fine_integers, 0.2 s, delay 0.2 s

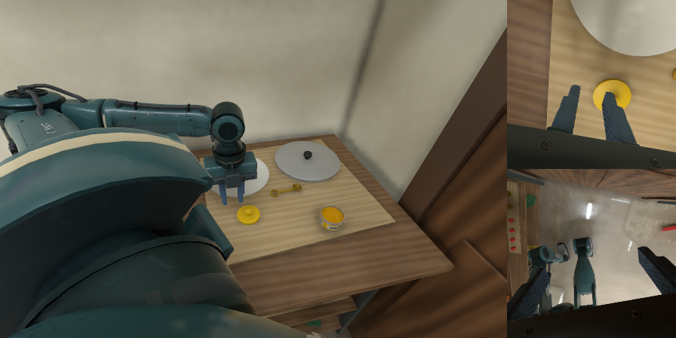R 338 -239 251, 0 0 -100, 1 -100 0, 110. L 251 413 67, -1 1 -100, 93 -37 -2, 29. Base. Head 55 40. Camera 78 70 484, 43 63 -65, 82 -57 0
33804,-23854,25113,31371,121,-15,11000,25113,41309,6677,-25934,-17505,149,2896,0,0,0,9668,7040

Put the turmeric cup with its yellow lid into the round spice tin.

33794,-23854,25120,31374,121,-17,11000,27732,38558,4890,-25977,-17546,110,2896,-15,5,0,9661,7039
